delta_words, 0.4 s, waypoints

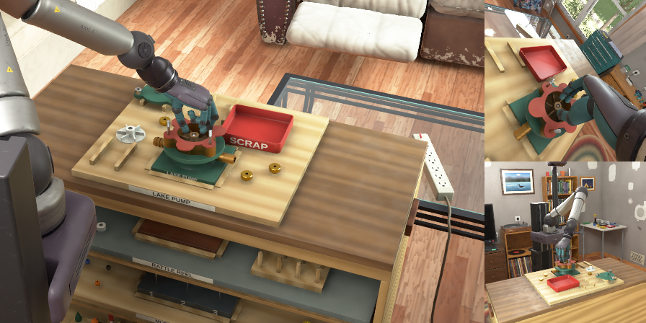R -71 993 1459, 3 100 1, 99 -3 16, 21, tips 15 29 125, 23 65 125, 7 65 125, -10 40 67, -21 39 60. Camera 1107, 2 60 80, 100 -3 0

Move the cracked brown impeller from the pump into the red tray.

R down 26 near 1 tipaway 0 open 1t500500500i500498500m500497500r500500499l500500500
